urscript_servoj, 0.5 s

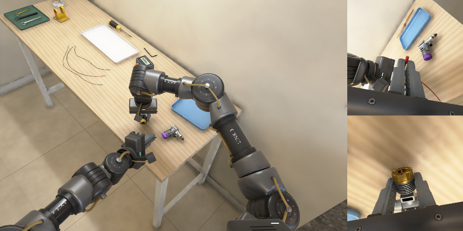R joints 107 29 -121 62 -75 18 168, 654 -387 44, 7 -7 -100, 72 69 0, 30. L joints 103 -3 -110 91 -3 -6 -148, 505 -271 173, 13 -92 -36, -33 30 -90, 4. Torso joints 651. Camera 173 109 920, 35 -53 -77, -77 -63 9
servoj([1.8646, 0.5107, -2.1163, 1.0853, -1.3108, 0.3123, 2.9381]) # right
rq_move(185) # right
servoj([1.7981, -0.0481, -1.9155, 1.5826, -0.0478, -0.1040, -2.5755]) # left
rq_move(247) # left
set_torso([0.651])

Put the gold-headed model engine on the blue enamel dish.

servoj([2.0254, 0.5920, -2.1309, 1.2696, -1.3410, 0.4197, 2.6666]) # right
rq_move(255) # right
servoj([1.7967, -0.0476, -1.9165, 1.5830, -0.0469, -0.1048, -2.5768]) # left
rq_move(255) # left
